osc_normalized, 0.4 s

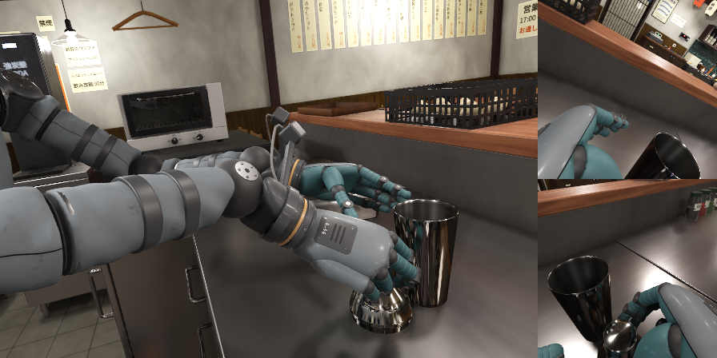R 646 -35 73, 37 50 -78, 81 -59 0, 38, tips 15 19 125, 24 72 126, 6 72 126, -10 40 66, -21 39 59. L 680 66 121, 50 -76 -41, -84 -55 0, 96, tips 15 12 123, 21 -102 125, 4 -107 125, -13 -107 121, -29 -104 102. Camera 533 -424 316, -4 96 -26, 99 0 -12

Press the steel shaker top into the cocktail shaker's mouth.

[-0.005, -0.006, 0.025, 0.000, 0.000, 0.000, 0.55, 0.011, 0.086, -0.034, -0.008, -0.012, -0.013, 0.000, -0.057, -0.023, 0.000, 0.000, -0.017, 0.005, 0.000, -0.019, 0.000, 0.000, 0.000, 0.000, 0.000, 0.000, -1.00, 0.000, 0.000, 0.000, 0.000, 0.000, 0.000, 0.000, 0.000, 0.000, 0.000, 0.000, 0.000, 0.000, 0.000, 0.000]
